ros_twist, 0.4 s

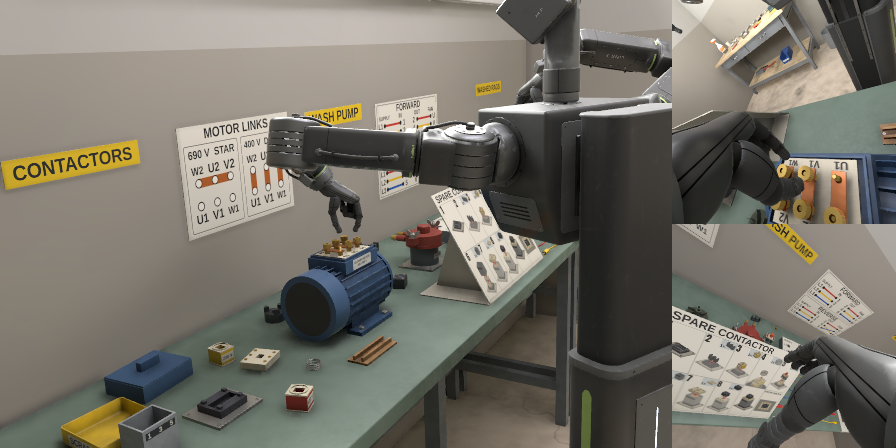R 384 -264 432, 0 0 -100, 100 0 0, 81, tips 13 -10 103, 18 89 104, 3 90 105, -11 90 102, -24 88 86. L 479 219 230, 0 0 -100, 43 90 0, 14, tips 13 -21 104, 13 -58 106, 5 -37 55, -9 -35 48, -19 -34 44. Base. Camera -809 971 599, 85 -48 -23, -50 -86 -7

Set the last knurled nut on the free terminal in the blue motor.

right_twist: {linear: {x: 0.000, y: 0.001, z: 0.000}, angular: {x: 0.00, y: 0.00, z: 0.00}}
right_gripper: {position: 0.081}
right_thumb: {thumb_x: 0.000, thumb_y: 0.000, thumb_z: 0.000}
right_index: {index_x: 0.000, index_y: 0.000, index_z: 0.000}
right_middle: {middle_x: 0.000, middle_y: 0.000, middle_z: 0.000}
right_ring: {ring_x: 0.000, ring_y: 0.000, ring_z: 0.000}
right_little: {little_x: 0.000, little_y: 0.000, little_z: 0.000}
left_twist: {linear: {x: -0.002, y: 0.002, z: 0.086}, angular: {x: 0.02, y: 0.00, z: 0.74}}
left_gripper: {position: 0.016}
left_thumb: {thumb_x: 0.000, thumb_y: 0.000, thumb_z: 0.000}
left_index: {index_x: 0.000, index_y: 0.000, index_z: 0.000}
left_middle: {middle_x: 0.000, middle_y: 0.001, middle_z: 0.007}
left_ring: {ring_x: 0.000, ring_y: -0.003, ring_z: 0.008}
left_little: {little_x: 0.002, little_y: 0.002, little_z: 0.006}
cmd_vel: {linear: {x: 0.000, y: 0.000}, angular: {z: 0.000}}
